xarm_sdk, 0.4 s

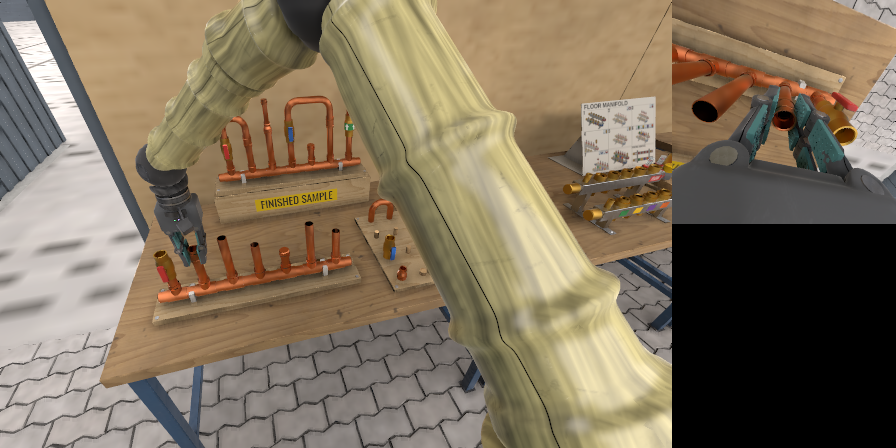R 745 174 153, 0 1 -100, -3 100 1, 23. Base. Head -14 37. Camera 135 -21 649, 78 -19 -60, -24 -97 0
arm.set_servo_cartesian([745.2, 174.2, 153.2, 179.7, 0.2, -178.2])
arm.set_gripper_position(175)
base.move(0.0, 0.0, 0.0)
head.move(-13.9, 36.9)

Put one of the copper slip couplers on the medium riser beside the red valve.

arm.set_servo_cartesian([745.2, 174.3, 153.0, 179.7, 0.3, -178.2])
arm.set_gripper_position(305)
head.move(-13.9, 37.0)
